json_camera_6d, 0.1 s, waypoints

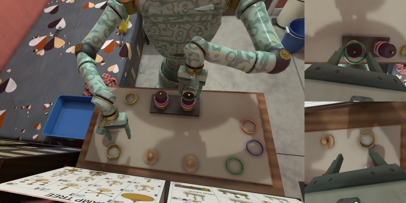R -146 156 723, 14 78 61, -99 10 10, 78. L 164 -41 723, 4 67 74, -94 -23 25, 68. Base. Camera 785, -12 -46 -88
{"right": {"position": [-0.146, 0.156, 0.723], "rotation": [-0.015, 0.615, -0.789, -0.990, 0.103, 0.099], "gripper": 0.078}, "left": {"position": [0.164, -0.041, 0.723], "rotation": [-0.334, 0.709, -0.621, -0.942, -0.226, 0.249], "gripper": 0.068}, "base": [0.000, 0.000, 0.000]}

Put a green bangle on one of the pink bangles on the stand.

{"right": {"position": [-0.181, 0.198, 0.724], "rotation": [0.029, 0.602, -0.798, -0.988, 0.139, 0.069], "gripper": 0.078}, "left": {"position": [0.165, -0.040, 0.723], "rotation": [-0.331, 0.709, -0.623, -0.943, -0.224, 0.246], "gripper": 0.062}, "base": [0.000, 0.000, 0.000]}
